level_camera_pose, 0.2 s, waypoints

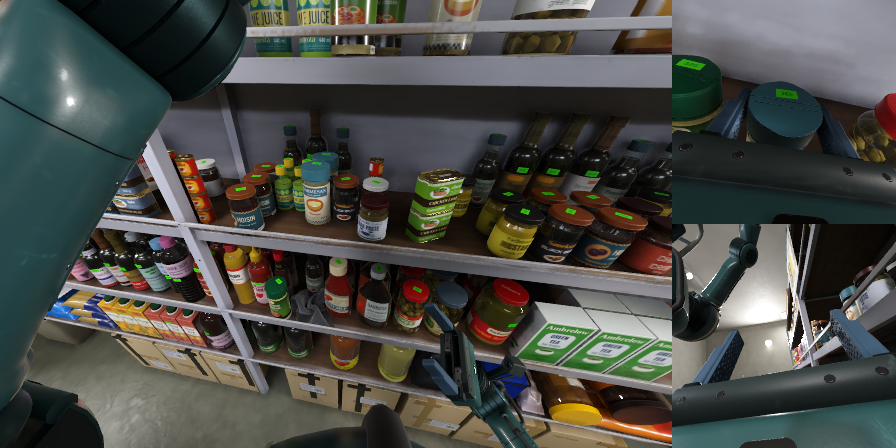R 172 392 215, -62 -75 23, 34 1 94, 100. L 174 -151 455, 19 21 96, 98 -2 -19, 72. Base. Head 10 35. Camera 1438, 0 57 82, 100 0 0
R543598304438425523534501594100 L544462364519521596598498481072 B500500500 E500500

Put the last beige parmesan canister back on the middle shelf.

R543598304438425524535501594100 L544461364519521596598498481060 E498502
